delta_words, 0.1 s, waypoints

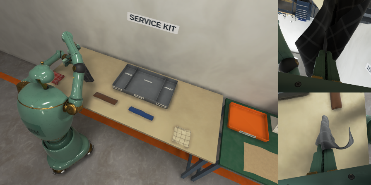R -466 950 1101, 25 96 -8, -32 0 -95, 2. L -510 1035 1119, 85 11 -51, 51 0 86, 2. Base. Camera 1287, 5 78 62, 100 -7 0

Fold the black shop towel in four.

R up 3 ccw 1 open 30 L away 1 tipaway 0 close 2 B500499500
